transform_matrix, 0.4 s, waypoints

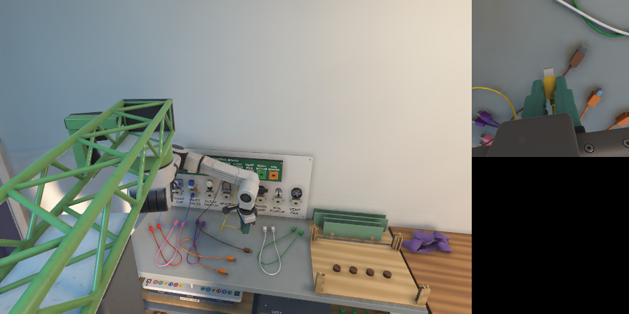R 640 -293 110, 21 3 -98, -93 -30 -21, 15. Base. Camera -387 -212 930, 91 -4 -42, -4 -100 0
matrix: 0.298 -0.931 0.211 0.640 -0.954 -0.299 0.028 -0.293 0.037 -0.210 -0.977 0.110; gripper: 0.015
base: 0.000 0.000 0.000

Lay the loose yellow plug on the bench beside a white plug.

matrix: 0.625 -0.678 0.388 0.666 -0.682 -0.715 -0.151 -0.303 0.380 -0.170 -0.909 0.098; gripper: 0.000
